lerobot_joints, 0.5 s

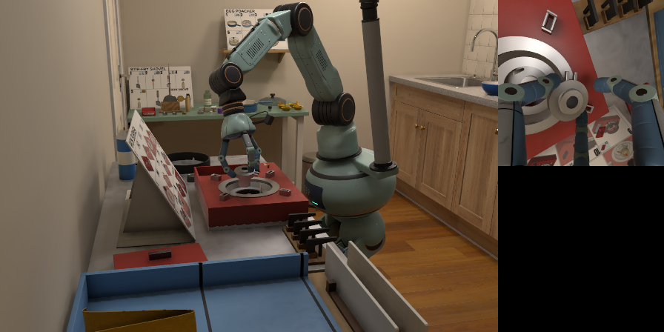R joints -30 21 92 23 54 -17, 406 351 148, -11 40 -91, 84 52 13, 53, tips 0 -37 147, 23 13 144, -33 20 147. Torso joints 180. Base. Camera 806 1535 535, -31 -91 -29, -95 32 0
{"j1.pos": -30.1, "j2.pos": 20.7, "j3.pos": 92.1, "j4.pos": 22.7, "j5.pos": 53.6, "j6.pos": -17.0, "grip.pos": 37, "thumb_x.pos": 0.0, "thumb_y.pos": -37.2, "thumb_z.pos": 146.9, "index_x.pos": 23.2, "index_y.pos": 13.2, "index_z.pos": 144.5, "middle_x.pos": -33.5, "middle_y.pos": 20.4, "middle_z.pos": 147.0, "t1.pos": 180.0, "forward.pos": 0.0, "left.pos": 0.0, "turn_left.pos": 0.0}

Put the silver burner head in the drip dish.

{"j1.pos": -20.2, "j2.pos": 21.8, "j3.pos": 98.3, "j4.pos": 35.7, "j5.pos": 64.3, "j6.pos": -62.7, "grip.pos": 27, "thumb_x.pos": 0.0, "thumb_y.pos": -30.3, "thumb_z.pos": 144.9, "index_x.pos": 23.6, "index_y.pos": 13.3, "index_z.pos": 145.1, "middle_x.pos": -25.6, "middle_y.pos": 11.3, "middle_z.pos": 145.0, "t1.pos": 180.0, "forward.pos": 0.1, "left.pos": 0.1, "turn_left.pos": 0.0}
